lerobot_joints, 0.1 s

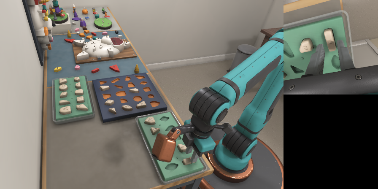R joints -20 -12 116 0 75 19, 500 158 72, 0 0 -100, -1 100 0, 25. Base. Camera 824 493 673, -27 -72 -64, -95 31 6
{"j1.pos": -19.7, "j2.pos": -11.8, "j3.pos": 116.4, "j4.pos": 0.1, "j5.pos": 75.3, "j6.pos": 19.1, "grip.pos": 23, "forward.pos": 0.0, "left.pos": 0.0, "turn_left.pos": 0.0}

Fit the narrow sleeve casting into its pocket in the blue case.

{"j1.pos": -19.6, "j2.pos": -11.5, "j3.pos": 118.2, "j4.pos": 0.0, "j5.pos": 73.2, "j6.pos": 18.9, "grip.pos": 23, "forward.pos": 0.1, "left.pos": 0.0, "turn_left.pos": 0.0}
